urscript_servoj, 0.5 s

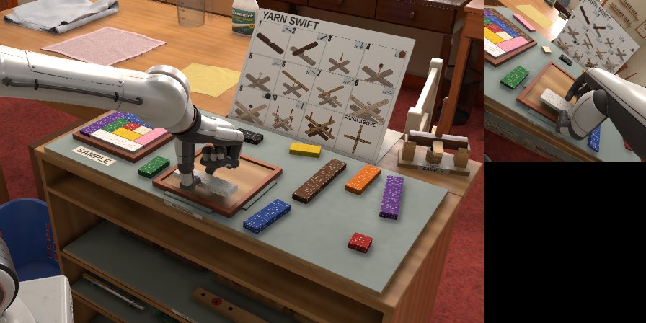R joints -14 -16 126 18 43 -57, 489 202 910, 2 3 -100, 75 66 3, 15, tips 24 42 155, 24 92 157, 9 64 89, -14 61 80, -31 60 72. Torso joints 332. Base. Camera 287 -770 1563, 24 82 -52, 96 -27 1
servoj([-0.2407, -0.2793, 2.2077, 0.3216, 0.7569, -0.9997])
rq_move(227)
set_thumb([0.024, 0.042, 0.155])
set_index([0.024, 0.092, 0.157])
set_middle([0.009, 0.064, 0.089])
set_ring([-0.014, 0.061, 0.080])
set_little([-0.031, 0.060, 0.072])
set_torso([0.332])
set_base([0.000, 0.000, 0.0000])

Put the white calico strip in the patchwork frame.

servoj([-0.2105, -0.2537, 2.2399, 0.4184, 0.7463, -1.1103])
rq_move(255)
set_thumb([0.025, 0.049, 0.152])
set_index([0.025, 0.085, 0.154])
set_ring([-0.014, 0.061, 0.079])
